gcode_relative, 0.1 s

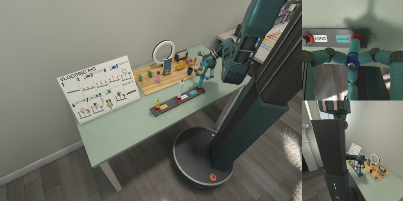R 170 -206 141, 10 5 -99, -96 -24 -11, 24, tips 0 -20 136, 17 10 136, -18 10 136. Base. Camera 303 674 846, 16 -64 -76, -97 -24 0

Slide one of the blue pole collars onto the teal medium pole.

G91 G1 X0.1 Y0.1 Z-2.4 A0.0 B0.0 C0.0 S9.1
